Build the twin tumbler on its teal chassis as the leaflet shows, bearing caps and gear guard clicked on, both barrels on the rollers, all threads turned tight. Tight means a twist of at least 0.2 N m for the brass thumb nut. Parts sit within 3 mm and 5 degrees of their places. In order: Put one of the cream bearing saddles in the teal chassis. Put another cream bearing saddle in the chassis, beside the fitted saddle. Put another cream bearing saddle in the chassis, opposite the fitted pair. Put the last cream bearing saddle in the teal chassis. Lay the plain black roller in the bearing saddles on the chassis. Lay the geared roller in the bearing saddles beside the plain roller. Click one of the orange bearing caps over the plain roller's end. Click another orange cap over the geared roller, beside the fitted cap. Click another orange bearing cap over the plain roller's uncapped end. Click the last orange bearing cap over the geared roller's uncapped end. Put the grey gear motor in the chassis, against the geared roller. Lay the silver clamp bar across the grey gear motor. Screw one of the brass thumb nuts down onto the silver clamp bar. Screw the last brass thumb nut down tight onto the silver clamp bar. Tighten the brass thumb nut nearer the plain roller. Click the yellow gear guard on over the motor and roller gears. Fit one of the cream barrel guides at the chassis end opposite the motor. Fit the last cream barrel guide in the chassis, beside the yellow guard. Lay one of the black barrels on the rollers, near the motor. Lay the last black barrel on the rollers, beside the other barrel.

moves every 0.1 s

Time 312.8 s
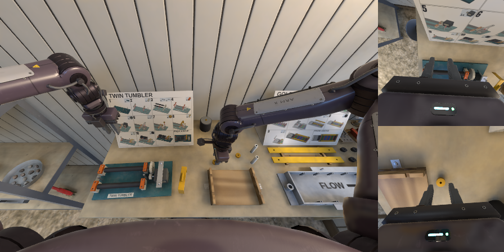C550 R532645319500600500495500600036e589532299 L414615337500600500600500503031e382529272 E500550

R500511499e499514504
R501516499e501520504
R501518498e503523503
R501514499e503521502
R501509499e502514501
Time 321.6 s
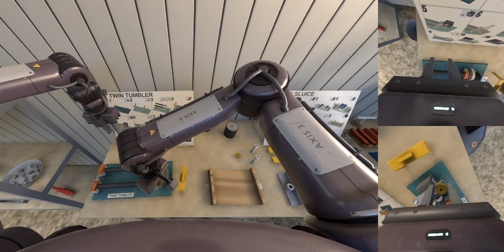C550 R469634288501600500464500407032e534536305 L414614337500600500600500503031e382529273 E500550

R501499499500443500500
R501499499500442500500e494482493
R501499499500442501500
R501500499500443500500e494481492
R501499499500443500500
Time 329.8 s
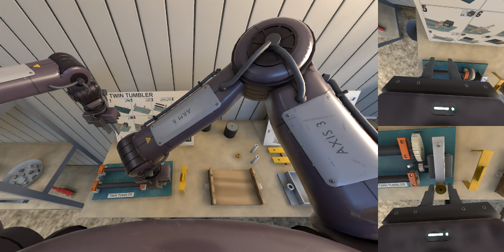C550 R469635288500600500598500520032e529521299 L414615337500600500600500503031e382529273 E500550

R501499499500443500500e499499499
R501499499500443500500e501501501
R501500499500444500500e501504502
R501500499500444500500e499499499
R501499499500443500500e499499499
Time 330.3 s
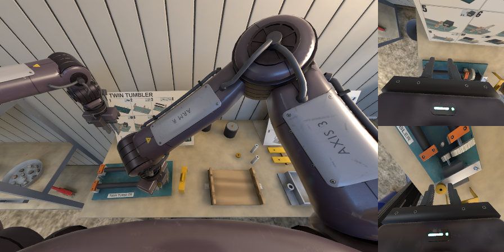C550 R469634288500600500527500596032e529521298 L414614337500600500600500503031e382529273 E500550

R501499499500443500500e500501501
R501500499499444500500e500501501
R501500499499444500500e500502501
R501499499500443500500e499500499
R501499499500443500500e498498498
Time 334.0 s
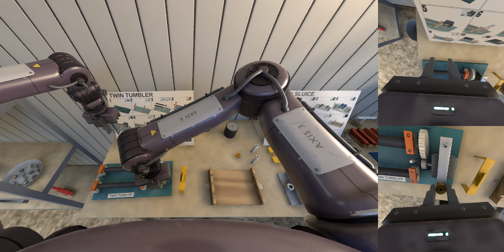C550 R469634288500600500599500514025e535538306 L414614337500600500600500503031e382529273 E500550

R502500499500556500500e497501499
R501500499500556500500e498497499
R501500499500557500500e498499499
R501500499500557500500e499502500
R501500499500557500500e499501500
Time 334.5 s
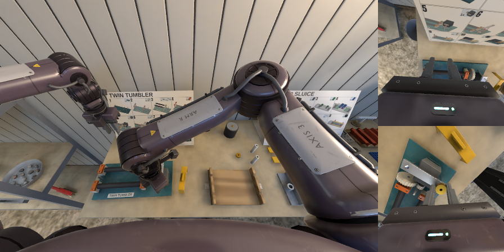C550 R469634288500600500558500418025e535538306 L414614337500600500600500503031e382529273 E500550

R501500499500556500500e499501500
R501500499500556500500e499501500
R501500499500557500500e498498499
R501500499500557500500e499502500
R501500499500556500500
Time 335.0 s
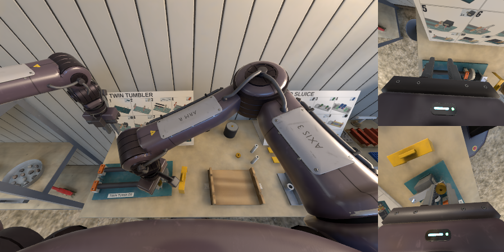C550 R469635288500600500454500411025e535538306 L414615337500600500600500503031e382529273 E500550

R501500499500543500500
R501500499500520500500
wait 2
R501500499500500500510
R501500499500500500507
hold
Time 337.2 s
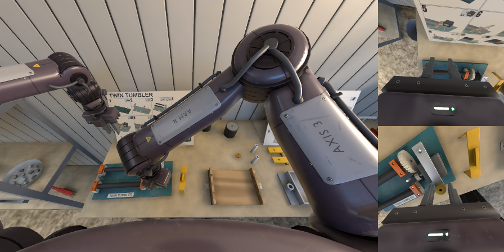C550 R469635288500600500597500477032e529522299 L414614337500600500600500503031e382529273 E500550

R501499499500444500500e499498499
R501500499500444500500e499498499
R501500499500444500500e500500500
R501499499500444500500e501502501
R501499499500444500500e500500500
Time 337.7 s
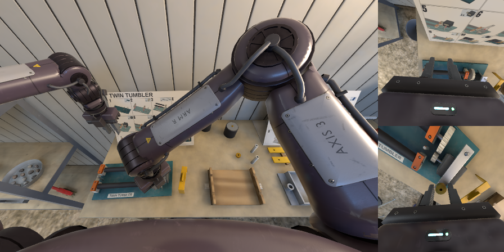C550 R469635288500600500565500576032e529521299 L414614337500600500600500503031e382529273 E500550

R501499499500444500500e500499500
R501499499500444500500e499500500
R501500499499444500500e499500500
R501500499499443500500e500502501
R500499499500443500500e500503501
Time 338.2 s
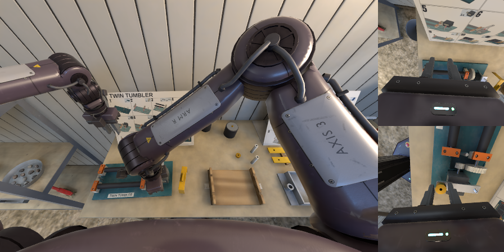C550 R469635288500600499463501593032e529521299 L414615337500600500600500503031e382529273 E500550

R501499499500444501500e499500499
R501499499500444500500e499500500
R501499499500444500500e497498498
R501500498500444500500e498499499
R501500499500448500500e499501500
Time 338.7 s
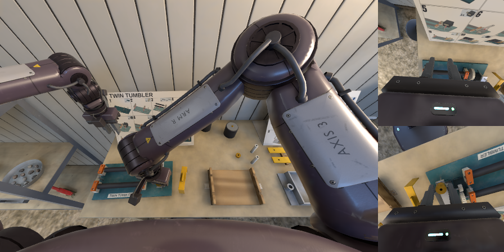C550 R469635288500600500401500510032e529520298 L414615337500600500600500503031e382529273 E500550

R501499499500468500500
R501499499500489500500
hold
hold
R501500499500501500468
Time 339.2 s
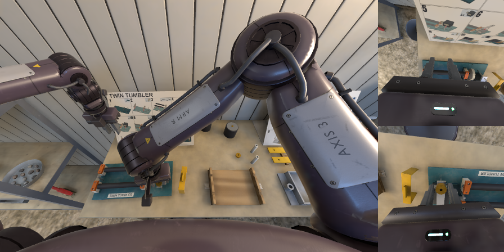C550 R469635288501600500402500482032e528520298 L414615337500600500600500503031e382529273 E500550

hold
hold
hold
hold
hold
R502499499500504500500
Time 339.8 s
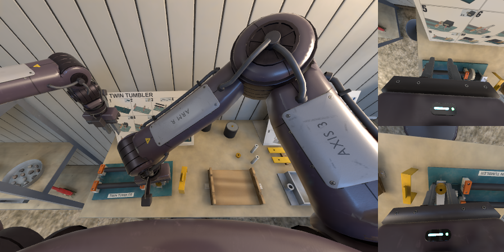C550 R469635288501600500402500482025e528520298 L414615337500600500600500503031e382529273 E500550

R501499499500524500500
R501499499500545500500
R501499499500554500500
R501499499501556500500
R501499499501557500500
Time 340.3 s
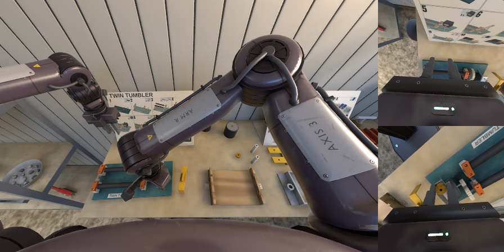C550 R469635288500600500418500558025e531528302 L414615337500600500600500503031e382529273 E500550

R501499499500557500500
R501499499500556500500
R501499499500556500500
R501499499500556500500
R501499499501557500500e502506502
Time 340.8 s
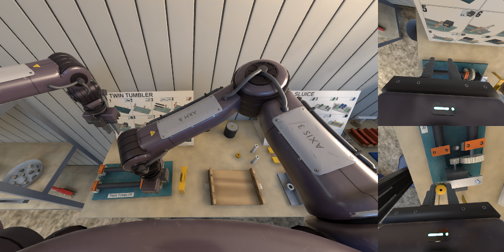C550 R469635288500600500514500599025e535538306 L414615337500600500600500503031e382529273 E500550

R501499499501557500500
R501499499501556500500e499501500
R501499499501556500500e500497500
R501499499501556500500e498497499
R501499499501556500500e499501500
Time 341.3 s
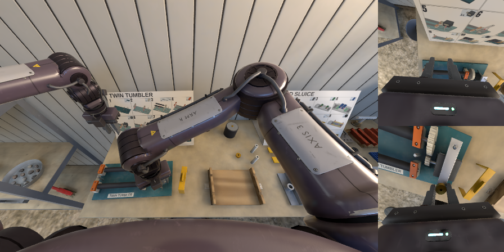C550 R469635288500600500594500533025e535538306 L414614337500600500600500503031e382529273 E500550

R502499499501557500500e498498499
R502499499500557500500e500501500
R502499499500556500500e500500500
R502499499500556500500e498498499
R502499499500557500500e498499499
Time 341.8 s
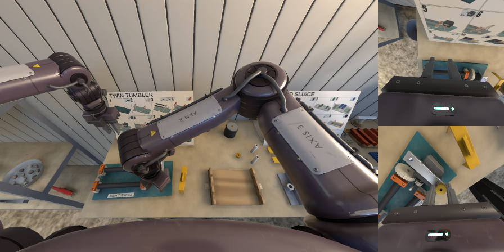C550 R469635288500600500573500432025e535538306 L414615337500600500600500503031e382529273 E500550

R501499499500557500500e500499500
R502499499500556500500e500500500
R502499499500556500500e499502500
R502499499500557500500e499502500
R502499499500557500500
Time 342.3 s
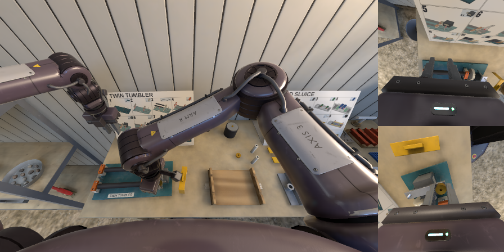C550 R469635288500600500473500404025e535538306 L414615337500600500600500503031e382529273 E500550

R502499499500552500500e500509501
R502499499500532500500
R502499499500511500500
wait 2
R502499499500499500515
hold
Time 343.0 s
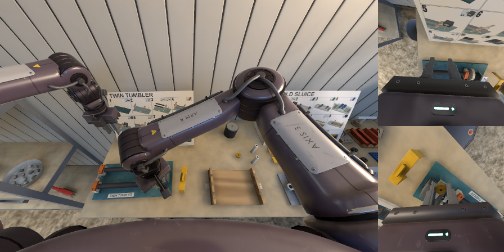C550 R469635288500600500429500429025e536541306 L414615337500600500600500503031e382529273 E500550

hold
hold
R501499499500500500500
hold
R500496499
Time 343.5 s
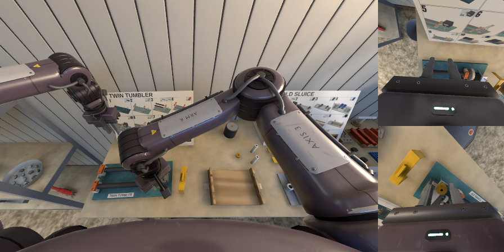C550 R469635288500600500429500429040e535541306 L414615337500600500600500503031e382529273 E500550

R502490499500499500500
R508485502500494500500e506480498
R518481506500486500500e515468497
R531483511500477500500e528472499
R542490516500468500500e539480501
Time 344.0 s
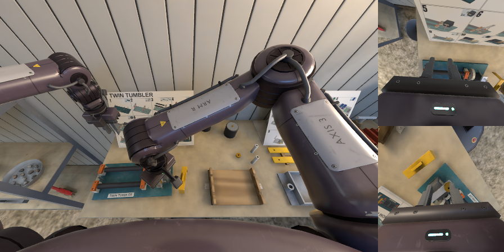C550 R477627291501600500446500416040e543530306 L414614337500600500600500503031e383529273 E500550

R548496519500462500500e543484499
R550499520500460500500e546485496
R550500520500460500500e547490494
R550499520500461500500e547494492
R550499520500460500500e545493488
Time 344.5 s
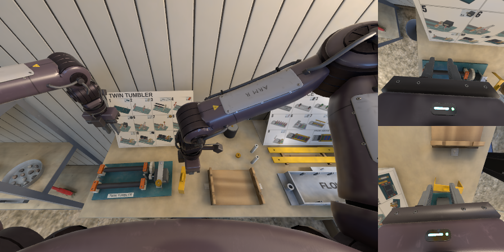C550 R504626302500600500518500402040e569523303 L414614337500600500600500503031e382529272 E500550

R551500520500460499500e541492485
R551500520500460499500e538491482
R550499520500460500500e536491479
R549499520501460500500e538501480
R550499519501460500500e540513481
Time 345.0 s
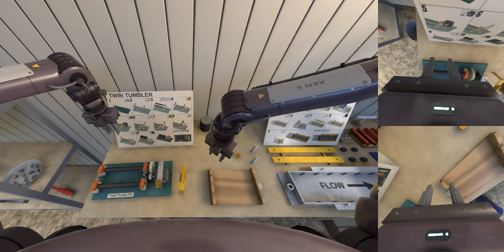C550 R531626314500600500582500442040e592519292 L414614337500600500600500503031e382529272 E500550

R551500520500460499500e538519482
R551500520500459499500e533518481
R548502519500461500500e526515482
R542505517500466500500e518511486
R533514512501473499500e512515493
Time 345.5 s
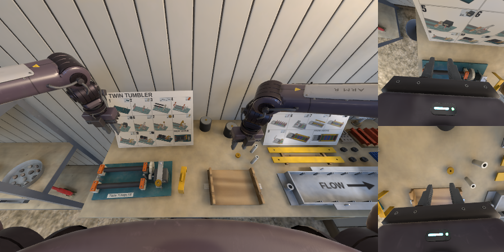C550 R557628325499600500599501511040e609528281 L414614337500600500600500503031e381529272 E500550

R523525508501481499500e507521501
R513531505500489500500e503524506
R505530502e500522507 L500500499
R501524499501499500500e499520506
R500515499e498514505
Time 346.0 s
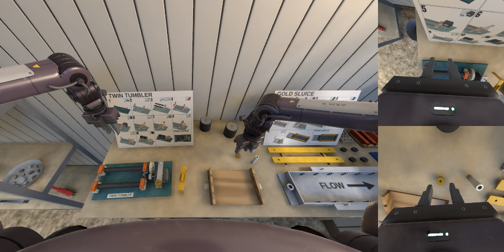C550 R564643328500600500595500531040e612540282 L414615337500600500600500503031e381529272 E500550

R500508499e499508503
hold
hold
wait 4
R499499499
hold
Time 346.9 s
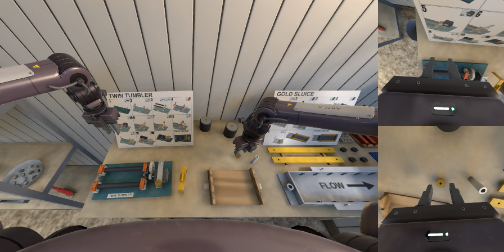C550 R564645328500600501595500530040e612542283 L414615337500600500600500503031e381529272 E500550

hold
hold
R501505498
R501512498500500499500
R500516498
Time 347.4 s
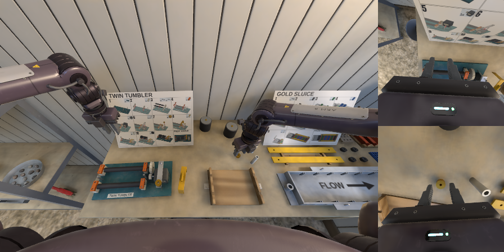C550 R564649328500600500595499530040e612543284 L414615337500600500600500503031e381529273 E500550

R500518498499500500500
R500514498e499512503
R500509499e499513502
R501504499
hold
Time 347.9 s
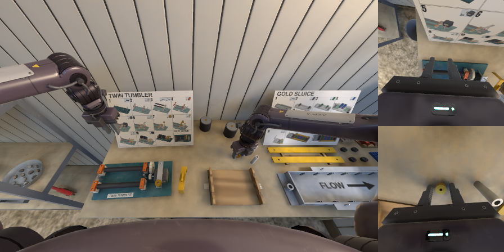C550 R564654328500600499595500530040e611548285 L414614337500600500600500503031e381529272 E500550

R500499499
hold
R500500499500500500460
hold
hold
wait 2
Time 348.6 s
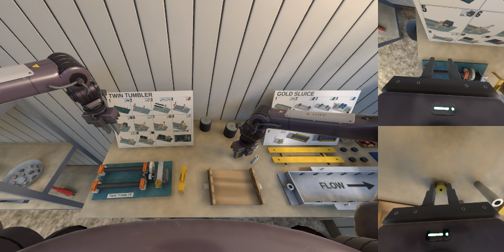C550 R564654328500600499595500530025e611548285 L414614337500600500600500503031e381529272 E500550

hold
R500498499
R498494498501498500500
R493489497501494500500
R480486495500484500500
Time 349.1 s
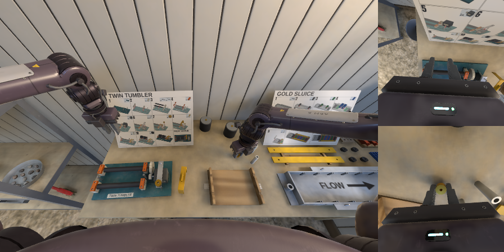C550 R561651327500600500593500538025e611547284 L414614337500600500600500503031e381529272 E500550

R467484493499475500500
R457485492500467500500
R452486490500462500500
R450486489500460500500
R449487489500460500500e461488525
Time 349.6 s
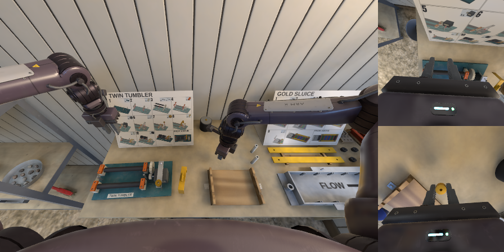C550 R536644322501600500547500588025e599542295 L414614337500600500600500503031e381529272 E500550

R449487489500460500500e458487523
R449487489500460500500e457488520
R450486490500460501500
R450487490500460501500
R450487489500460500500
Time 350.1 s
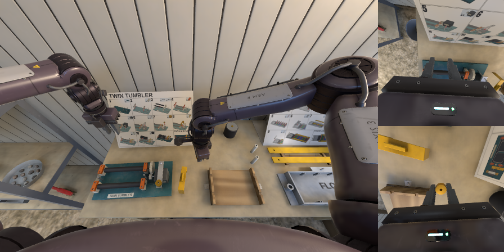C550 R507637317500600500471500596025e575535305 L414615337500600500600500503031e382529272 E500550

R450486489500460500500
R450486490499460501500
R451487490500460501500
R453487490500462500500
R456488490500465500500
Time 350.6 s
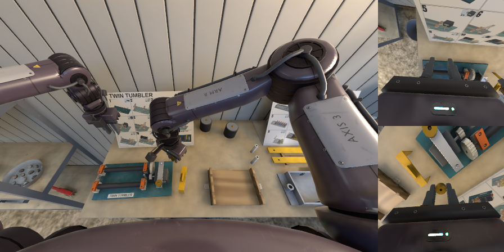C550 R480630312501600500413501549025e549529306 L414615337500600500600500503031e382529272 E500550

R463490491500470501500
R472492493500477501500
R483494496500484500500
R491496497500491500500
R496498498500496501500
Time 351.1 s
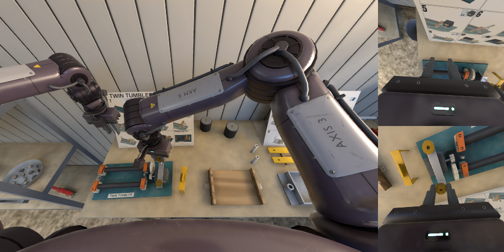C550 R468627309500600500402500518025e536526303 L414615337500600500600500503031e382529273 E500550

hold
hold
hold
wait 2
R502499498
hold
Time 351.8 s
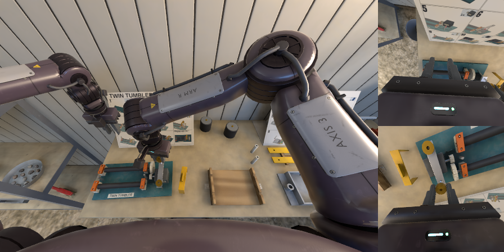C550 R468627309500600500401500517025e536525303 L414615337500600500600500503031e382529273 E500550

hold
hold
R501505499
R501510499500500499500
R501510499
R501509499
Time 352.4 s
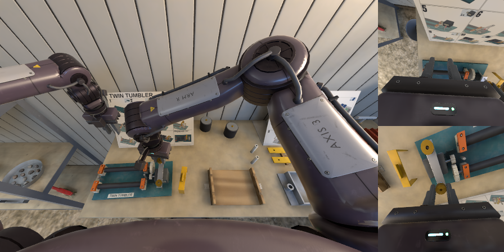C550 R468630309501600500401501517025e534527303 L414615337500600500600500503031e382529273 E500550

R502508499
R502507499
R501506499
R501504499
R501502499
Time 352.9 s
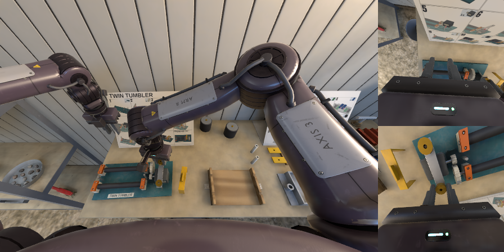C550 R468634310501600500401501517025e534530303 L414615337500600500600500503031e382529273 E500550

hold
hold
hold
R501501498500524500500
R501501498500548501500
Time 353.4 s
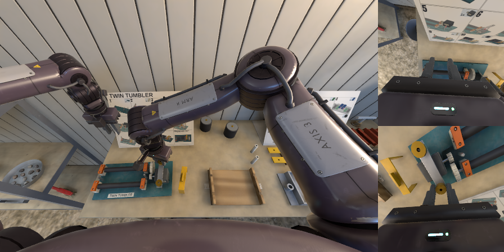C550 R468634310500600500409500541025e534531304 L414615337500600500600500503031e382529273 E500550

R501501498500555501500
R501501498500557500500
R501501499500557501500
R501501499500557501500e502509502
R501500499500557500500e499503500
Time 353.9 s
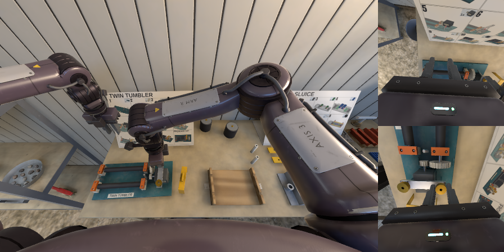C550 R468634310500600500494500600025e537539307 L414615337500600500600500503031e382529273 E500550

R501500499500557500500e499502500
R501500499500556500500e499501500
R501500499501556500500e499501500
R501500499501557500500e497499499
R501500499500556500500e497499499
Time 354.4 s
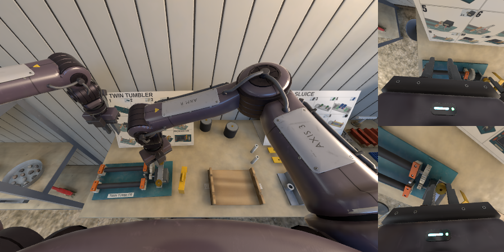C550 R468634310500600500586500551025e537539307 L414615337500600500600500503031e382529273 E500550

R501500499500556500500e499501500
R501500499501556500500e497500499
R501500499500556500500e496501499
R501500499500556500500e496500499
R501500499500556500500e496500499
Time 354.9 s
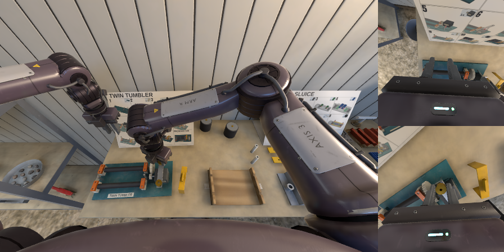C550 R468634310500600501586500448025e537538306 L414615337500600500600500503031e382529273 E500550

R501500499500556500500e499502500
R501500499501556500500e496501499
R501500499500556500500e497499499
R501500499500556500500e499501500
R501500499500557500500e499502500
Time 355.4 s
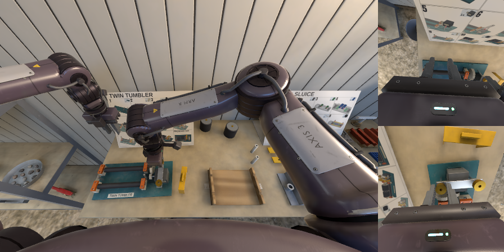C550 R468634310501600500494500400025e536538306 L414615337500600500600500503031e382529273 E500550

R501500499500557500500e499503500
R501500499501556500500e499501500
R501500499500556500500e501504501
R501500499500552500500
R501500499501532500500
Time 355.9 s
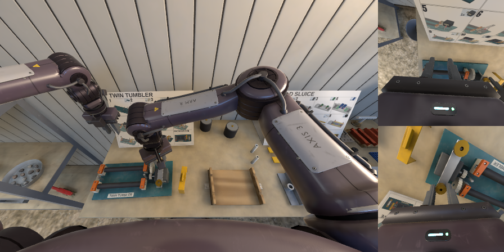C550 R468634310501600499412500452025e537541307 L414614337500600500600500503031e382529273 E500550

R501500499500511500500
hold
hold
R501500499500500500510
R501500499500500500507
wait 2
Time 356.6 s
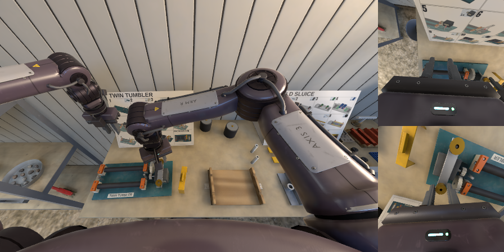C550 R468634310501600499410500456034e537542307 L414614337500600500600500503031e382529273 E500550

hold
R501499498
R501499498501487500500
R501499499501463500500e495488497
R501499499500448500500
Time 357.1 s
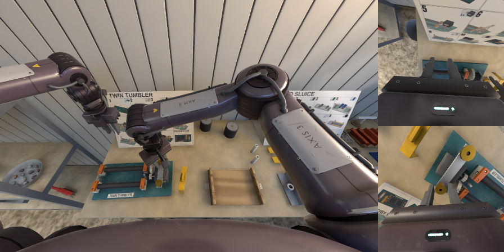C550 R468635309501600500433501426032e536539306 L414614337500600500600500503031e382529272 E500550

R502499499499444500500e494483495
R501499499500443500500
R501499499500443500500
R501499499500443500500e491482492
R501499499500443500500
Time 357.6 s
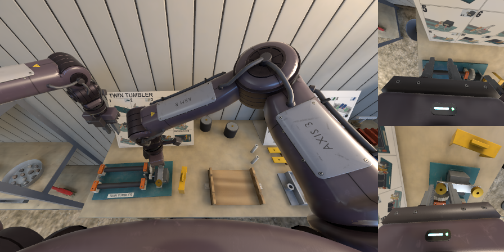C550 R468634310501600501536500407032e533529303 L414614337500600500600500503031e382529272 E500550

R501499499500443500500
R501499499500444500500e496493496
R502499499500444500500e500500500
R501500499500443500500e501502501
R501500499500443500500e499500500
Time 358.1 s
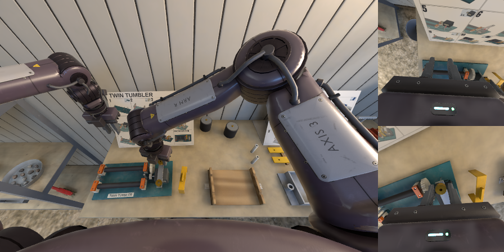C550 R468634310500600501599500490032e532525301 L414614337500600500600500503031e382529273 E500550

R501499499500444500500e499498499
R501499499500444500500e500501500
R501499499500443500500e501504502
R501499499500443500500e499501500
R501499499500443500500e498499499
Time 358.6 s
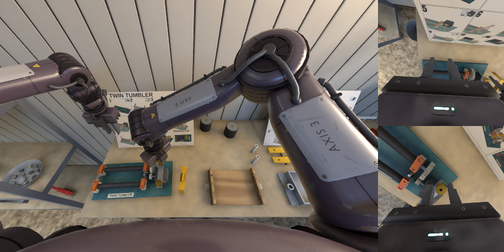C550 R468634310500600501554500584032e532525301 L414614337500600500600500503031e382529273 E500550

R501500498500443500500e498501500
R501500498499444500500e499503501
R501499499499443500500e498500499
R501499499500443500500e498500499
R501499499500443500500e499503501
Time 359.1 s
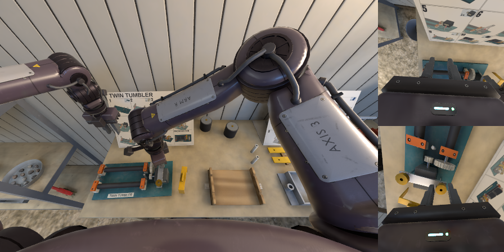C550 R468634309500600500450500587032e532524301 L414614337500600500600500503031e382529273 E500550

R501499499500443500500e499503501
R501499499500443500500
R501500499500443500500e491490492
R501500499500457500500
R502499498500480500500
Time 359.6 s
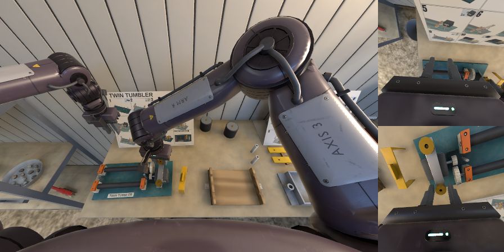C550 R468634310501600500401501511032e529521299 L414614337500600500600500503031e382529273 E500550

hold
hold
hold
R500500499500500500468
hold
